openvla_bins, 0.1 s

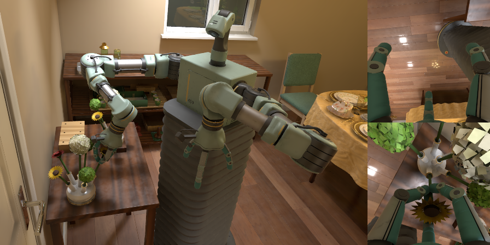R -332 152 1191, -47 81 34, -32 -52 79, 2, tips 0 -6 145, 9 4 145, -10 5 145. L 64 137 907, -10 86 50, -67 -43 60, 142, tips 0 82 147, 71 -41 147, -71 -41 147. Base. Camera 940, 10 -86 -50

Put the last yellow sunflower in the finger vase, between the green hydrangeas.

127 132 129 128 128 128 0 128 128 128 128 128 128 128 128 128 128 128 128 128 128 128 255 128 128 128 128 128 128 128 128 128 128 128 128
